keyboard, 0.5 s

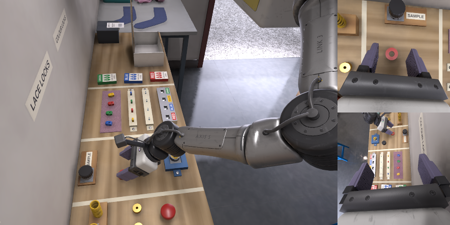R -220 230 752, 20 57 -80, -97 -1 -25, 94. L -87 580 365, -71 70 -3, -4 0 100, 59. Camera 638, 4 70 71, 100 -6 0

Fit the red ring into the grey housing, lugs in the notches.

L> a15 f29 s1 x15
